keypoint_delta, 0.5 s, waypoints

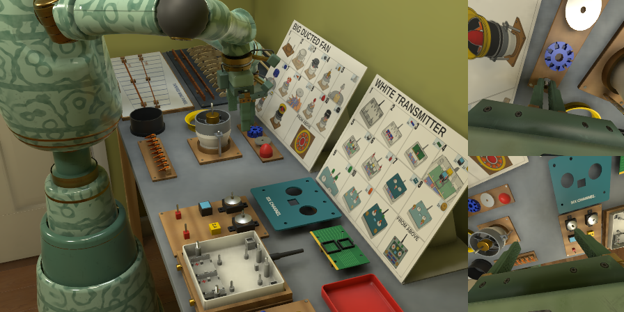R -11 661 1360, 0 100 -2, 25 -2 -97, 108. L 12 833 1678, 0 100 -1, -88 0 -48, 11. Base. Camera 859, -2 49 87, 100 3 0

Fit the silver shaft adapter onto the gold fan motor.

R500500500 L416351396505499503497499498
